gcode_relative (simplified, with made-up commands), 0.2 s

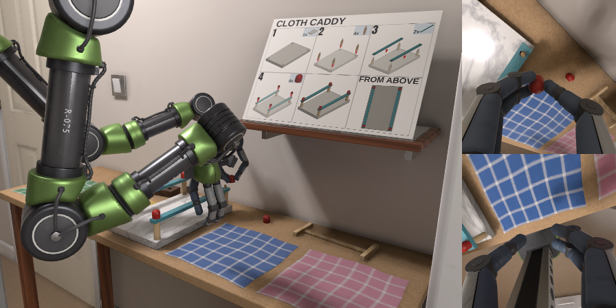R 328 -250 147, 12 6 -99, -28 -95 -9, 34, tips 0 -26 146, 12 25 147, -12 25 147. L 631 -109 134, 9 -7 -99, 53 -84 11, 10, tips 0 14 144, 12 -12 146, -12 -15 146. Base. Camera -332 -792 501, 79 56 -24, 58 -81 1

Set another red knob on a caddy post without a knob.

T1 G91 G1 X0.0 Y0.0 Z0.0 A0.0 B0.0 C0.0 S34.3
T2 G91 G1 X6.1 Y12.8 Z0.7 A1.4 B2.3 C-1.1 S0.1
